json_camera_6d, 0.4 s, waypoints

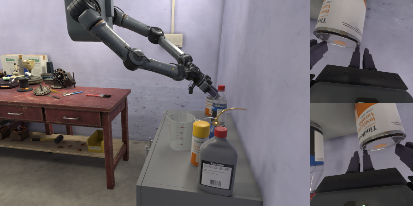R 370 -39 1335, 76 64 8, 18 -32 93, 14. L 390 -75 1441, 76 64 7, 17 -31 94, 14. Base. Camera 520, 1 -95 -32
{"right": {"position": [0.370, -0.039, 1.335], "rotation": [-0.625, 0.694, 0.358, 0.176, -0.321, 0.930], "gripper": 0.014}, "left": {"position": [0.390, -0.075, 1.441], "rotation": [-0.623, 0.703, 0.343, 0.167, -0.309, 0.936], "gripper": 0.014}, "base": [0.000, 0.000, 0.000]}

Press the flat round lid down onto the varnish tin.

{"right": {"position": [0.364, -0.035, 1.334], "rotation": [-0.638, 0.685, 0.351, 0.177, -0.313, 0.933], "gripper": 0.014}, "left": {"position": [0.384, -0.073, 1.444], "rotation": [-0.634, 0.691, 0.347, 0.170, -0.314, 0.934], "gripper": 0.014}, "base": [0.000, 0.000, 0.000]}
